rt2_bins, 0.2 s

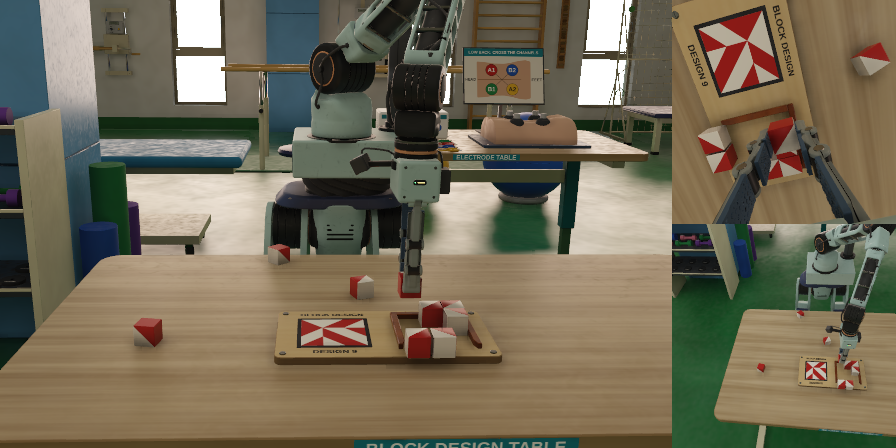R 559 84 90, 0 -1 -100, -100 -2 0, 31. Base. Camera 1600 -66 446, -97 3 -26, 3 100 1

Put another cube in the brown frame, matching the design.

0 133 128 126 128 129 126 218 128 128 128
